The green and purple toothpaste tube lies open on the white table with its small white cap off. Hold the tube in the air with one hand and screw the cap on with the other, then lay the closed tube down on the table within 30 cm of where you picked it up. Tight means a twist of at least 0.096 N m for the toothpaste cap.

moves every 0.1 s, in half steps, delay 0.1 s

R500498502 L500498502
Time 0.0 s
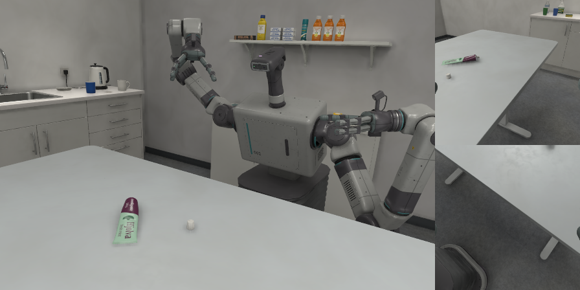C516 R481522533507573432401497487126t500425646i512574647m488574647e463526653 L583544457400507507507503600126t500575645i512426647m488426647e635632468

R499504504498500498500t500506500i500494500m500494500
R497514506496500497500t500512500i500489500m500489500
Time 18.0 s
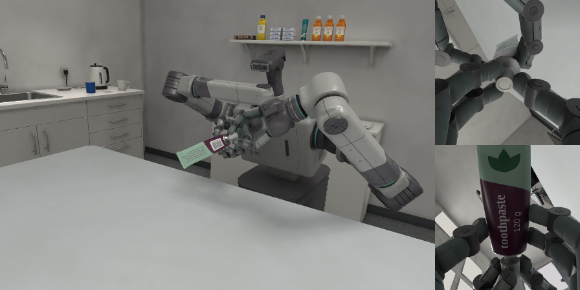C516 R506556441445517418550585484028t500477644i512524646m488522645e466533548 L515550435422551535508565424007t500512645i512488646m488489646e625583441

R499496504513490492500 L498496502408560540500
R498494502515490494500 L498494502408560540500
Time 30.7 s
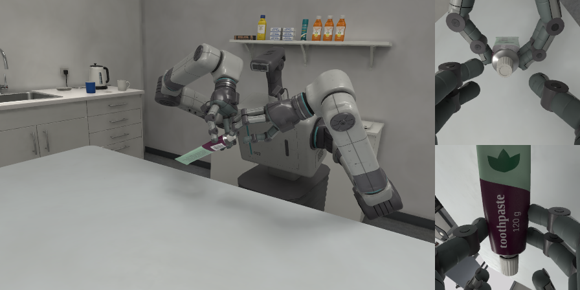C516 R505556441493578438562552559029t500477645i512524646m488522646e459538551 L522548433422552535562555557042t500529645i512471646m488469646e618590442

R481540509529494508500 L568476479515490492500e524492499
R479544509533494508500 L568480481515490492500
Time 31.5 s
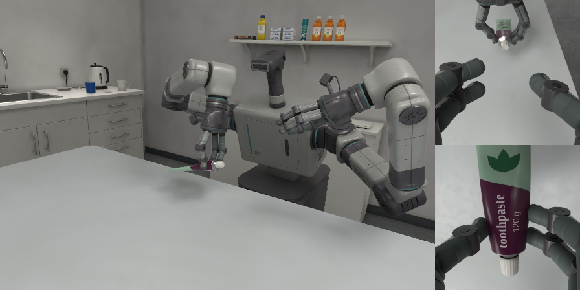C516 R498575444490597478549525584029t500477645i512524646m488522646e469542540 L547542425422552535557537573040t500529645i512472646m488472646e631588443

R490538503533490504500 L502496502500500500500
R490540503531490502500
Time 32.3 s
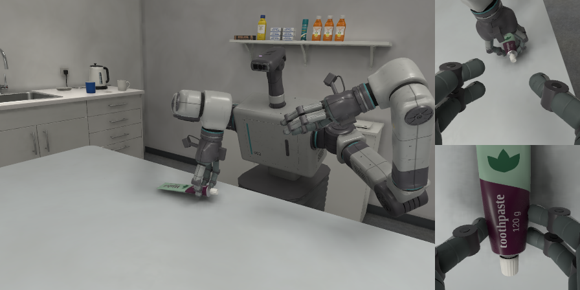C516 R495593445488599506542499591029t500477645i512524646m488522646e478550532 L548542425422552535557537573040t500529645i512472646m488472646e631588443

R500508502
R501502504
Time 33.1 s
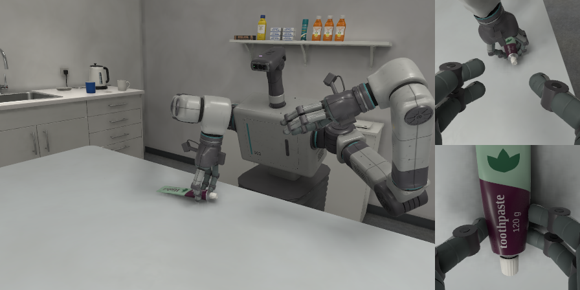C516 R495595444488599506542500591029t500477645i512524646m488522646e477550532 L548542425422552535557537573040t500529645i512472646m488472646e631588443

Rt500499500i500501500m500501500
Rt500499500i500502500m500502500
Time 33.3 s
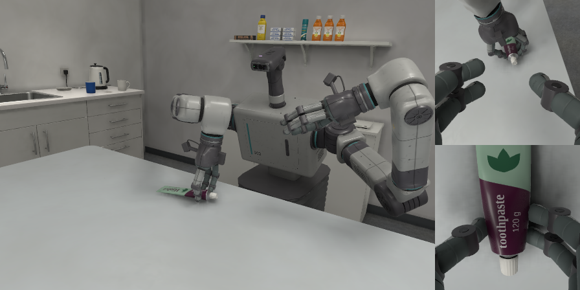C516 R495595445488599506541500591033t500475645i512525646m488523646e477550532 L548542425422552535557537573040t500529645i512472646m488472646e631588443

Rt500498500i500502500m500502500
R501496504t500494500i500505500m500506500
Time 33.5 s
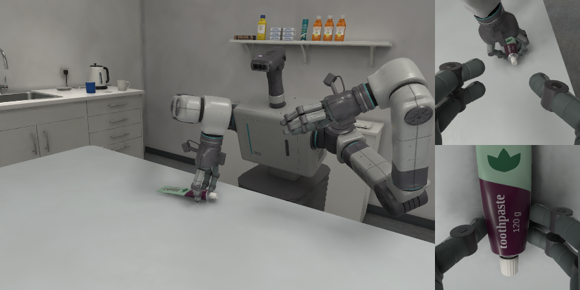C516 R495595444488599506541500591034t500474645i512527646m488524646e477550532 L548542425422552535557537573040t500529645i512472646m488472646e631588443

R501486504t500487500i500512500m500514500
R501470504t500489500i500510500m500514500
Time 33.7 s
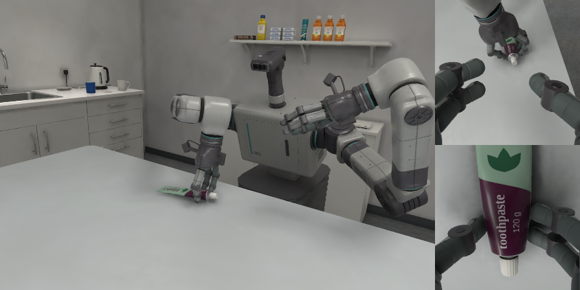C516 R495594444488599506541499591043t500469645i512530646m488529646e478550532 L548542425422552535557537573040t500529645i512472646m488472646e631588443

R502448504500502500500t500493500i500506500m500509500
R504430501i500502500
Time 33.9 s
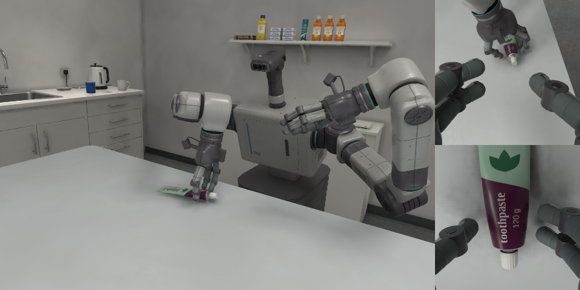C516 R495590444488599506542499591057t500463645i512536646m488537646e479548531 L548542425422552535557537573040t500529645i512472646m488472646e631588443

R506424501m500500501
R510422501
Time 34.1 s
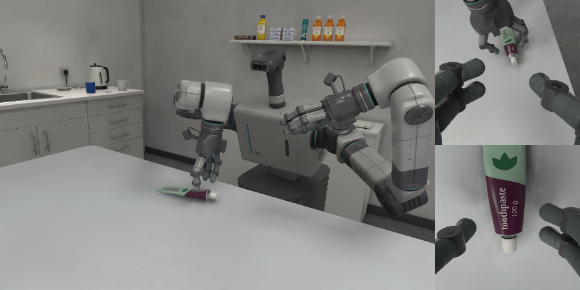C516 R496582444488599506542499591058t500462645i512536646m488537646e483544531 L548542425422552535557537573040t500529645i512472646m488472646e631588443

R510430499
R510436499
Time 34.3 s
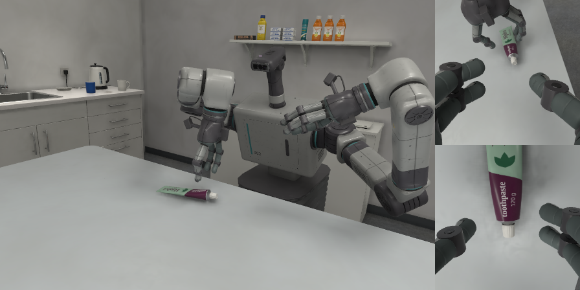C516 R497574443488599506542499591057t500462645i512536646m488537647e488541530 L548542425422552535557537573040t500529645i512472646m488472646e631588443

R508454501
R506470503
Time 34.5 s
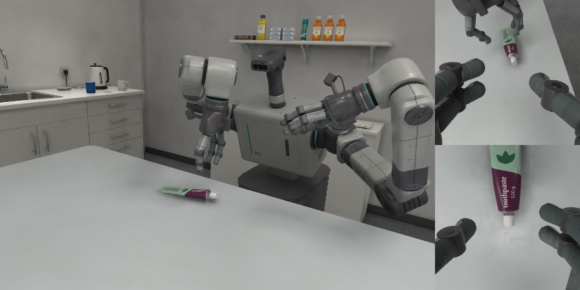C516 R498569443488599506542499591057t500462645i512536646m488537647e492539529 L548542425422552535557537573040t500529645i512472646m488472646e631588443

R502486504
R499494506
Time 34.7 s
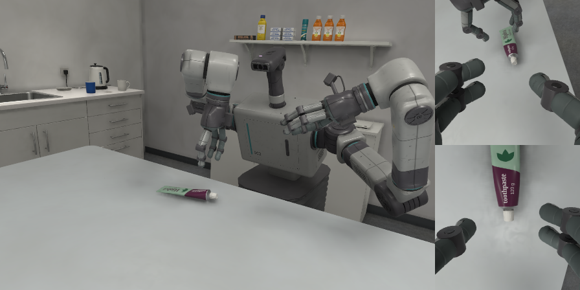C516 R498568443488599506542499591057t500462645i512536646m488537647e495539529 L548542425422552535557537573040t500529645i512472646m488472646e631588443

hold
hold
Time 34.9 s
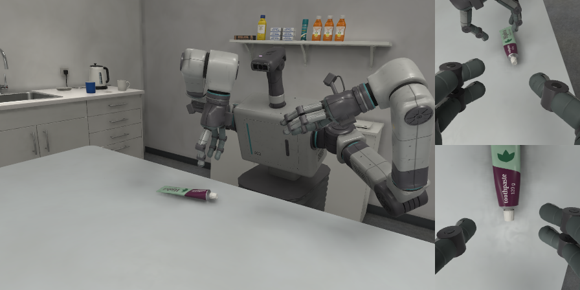C516 R498568443488599506542499591057t500462645i512536646m488537647e494539529 L548542425422552535557537573040t500529645i512472646m488472646e631588443

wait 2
R501500508
hold
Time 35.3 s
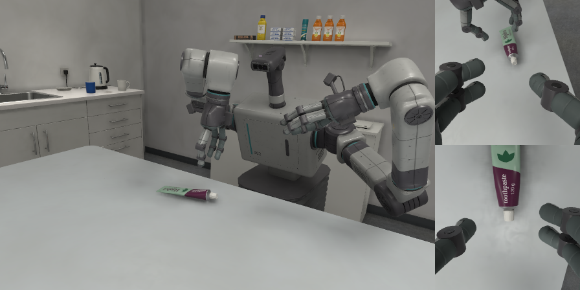C516 R498568443488599506542499591057t500462645i512536646m488537647e494539529 L548542425422552535557537573040t500529645i512472646m488472646e631588443

hold
hold
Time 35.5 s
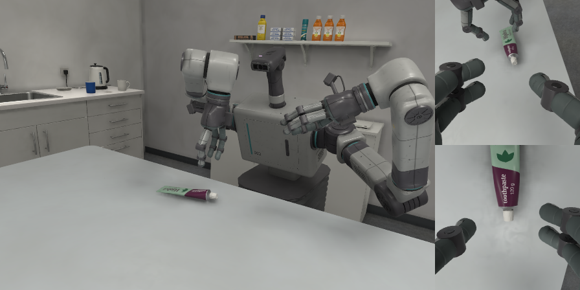C516 R498568443488599506542499591057t500462645i512536646m488537647e494539529 L548542425422552535557537573040t500529645i512472646m488472646e631588443

L501496504
hold
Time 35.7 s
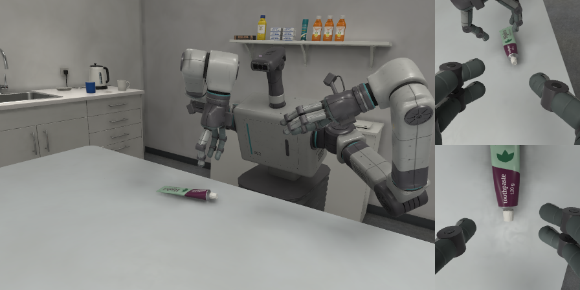C516 R498568443488599506542499591057t500462645i512536646m488537647e494539529 L548542425422552535557537573040t500529645i512472646m488472646e631588443

hold
hold
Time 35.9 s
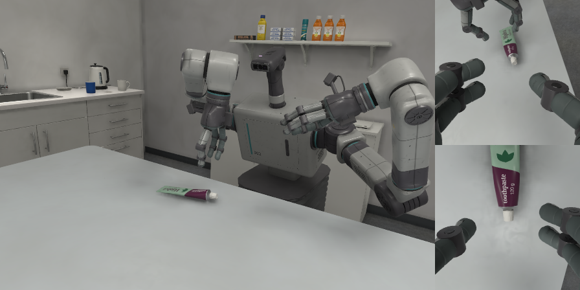C516 R498568443488599506542499591057t500462645i512536646m488537647e494539529 L548542425422552535557537573040t500529645i512472646m488472646e631588443

hold
hold
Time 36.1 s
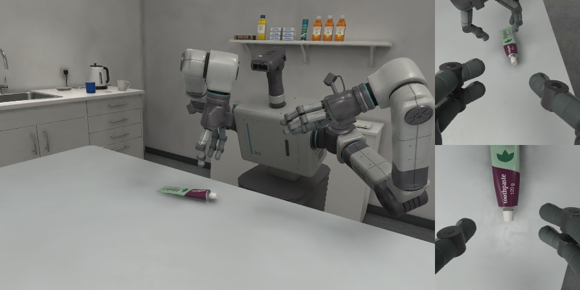C516 R498568443488599506542499591057t500462645i512536646m488537647e494539529 L548542425422552535557537573040t500529645i512472646m488472646e631588443

hold
